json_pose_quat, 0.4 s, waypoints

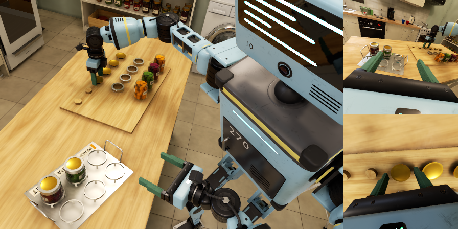R 331 -715 36, 0 1 -100, -66 -75 0, 68. L 406 -83 200, 42 -89 -17, -91 -42 0, 92. Base. Camera 648 208 786, -48 -53 -70, -83 54 16
{"right": {"position": [0.331, -0.715, 0.036], "rotation": [0.004, -0.935, 0.354, 0.003], "gripper": 0.068}, "left": {"position": [0.406, -0.083, 0.200], "rotation": [0.346, 0.645, -0.412, 0.542], "gripper": 0.092}, "base": [0.000, 0.000, 0.000]}

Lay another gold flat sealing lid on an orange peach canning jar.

{"right": {"position": [0.331, -0.715, 0.037], "gripper": 0.049}, "left": {"rotation": [0.347, 0.645, -0.413, 0.542]}}
